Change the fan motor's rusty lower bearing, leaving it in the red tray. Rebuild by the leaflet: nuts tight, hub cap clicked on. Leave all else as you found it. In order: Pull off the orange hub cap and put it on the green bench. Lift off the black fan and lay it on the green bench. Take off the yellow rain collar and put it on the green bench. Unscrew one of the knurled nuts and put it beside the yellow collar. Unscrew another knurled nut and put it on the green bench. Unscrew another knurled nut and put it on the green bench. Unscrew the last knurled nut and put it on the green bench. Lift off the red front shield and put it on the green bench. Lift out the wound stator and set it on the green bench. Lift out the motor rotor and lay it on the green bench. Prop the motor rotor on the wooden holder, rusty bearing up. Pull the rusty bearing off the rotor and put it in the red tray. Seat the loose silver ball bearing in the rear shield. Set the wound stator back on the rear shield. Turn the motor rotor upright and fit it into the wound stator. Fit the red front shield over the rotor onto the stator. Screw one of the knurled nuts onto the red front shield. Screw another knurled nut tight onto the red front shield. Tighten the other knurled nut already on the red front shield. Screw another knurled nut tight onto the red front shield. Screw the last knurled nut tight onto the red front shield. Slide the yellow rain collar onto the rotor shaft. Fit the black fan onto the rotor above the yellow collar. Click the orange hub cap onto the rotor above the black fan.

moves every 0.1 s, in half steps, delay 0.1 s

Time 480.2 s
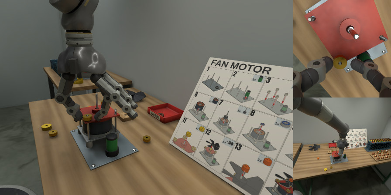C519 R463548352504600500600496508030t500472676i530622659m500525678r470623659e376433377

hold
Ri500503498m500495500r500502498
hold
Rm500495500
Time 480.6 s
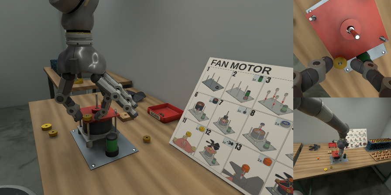C519 R463548352504600500600496508026t500472676i530625657m500522678r470624657e376433377

Rm500495500
Rm500495500
Rm500495500
Rm500495500
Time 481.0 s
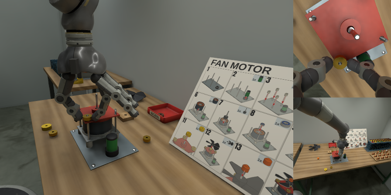C519 R463548352504600500600496508022t500472676i530625657m500517678r470625657e376433377

Rt500508498i500499501m500489496r500498502
R500500500t500519493i500495504m500474487r500495505
Rt500528488i500492507m500462477r500493506
Rt500528488m500462477r500492506
R500498500t500528488i500492506m500461477r500492506
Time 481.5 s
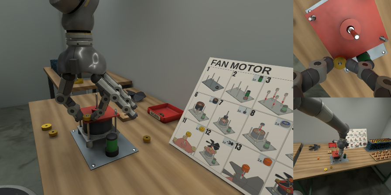C519 R463548352504600500600496508017t500475675i530618663m500515677r470616664e376433377

Ri500492506r500492506
Ri500492506r500492505
R500498500500504500500i500492505r500492505
R500498500500516500500r500492505
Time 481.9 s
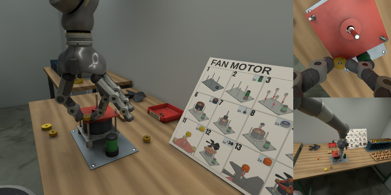C519 R463548352504600500600496504017t500475675i530608670m500515677r470607670e376433377

R500498500500526500500i500497502r500492505
R500498500500528500500i500495503r500492505
R500498500500528500500
R500498500500530500500i500497501r500496502
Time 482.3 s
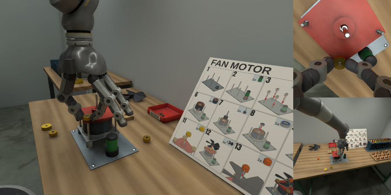C519 R463548352504600500599496486016t500475675i530603673m500515677r470600675e376433379

R500498500500530500500i500499501
R500498500500530500500i500498501
R500498500500524500500
R502498504500512500500i500501499m500462478r500499500
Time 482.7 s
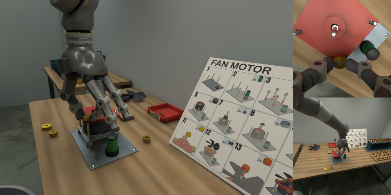C519 R463548352504600498593496465017t500475675i530600675m500515677r470597676e377434381

R502498504i500500499
Ri500499500r500498500
hold
Ri500495502
hold
R500500500500500500500
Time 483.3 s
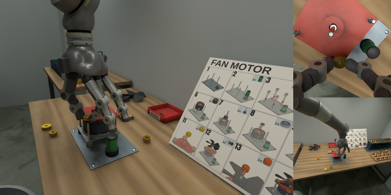C519 R463548352503600498594496465017t500475675i530597675m500515677r470595676e377434381

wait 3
Rt500520492m500472486
Rt500506498m500491497
Rt500499500m500501500
Rt500498500m500502500
Rt500497500m500503500
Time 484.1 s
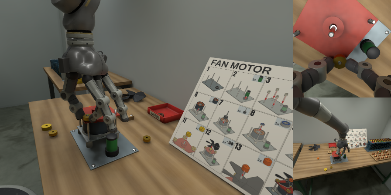C519 R463548352503600498594496465023t500472675i530596676m500518678r470595676e377434381

Rt500497500m500503500
Rt500497500i500502499m500503500r500502499
Ri500508496m500506500r500508496
Rt500501500i500518490m500506500r500516492
Rt500503500i500520488r500517490
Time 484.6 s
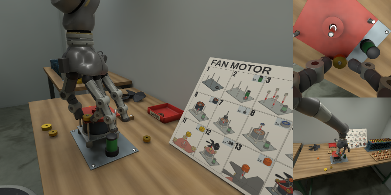C519 R463548352503600498594496465030t500470676i530607670m500524678r470606671e377434381

R500500502500498500500i500518488r500519488
R500498502500488498500i500512491r500514490
R502498502500478498500i500507494r500510492
R502498502502474500500
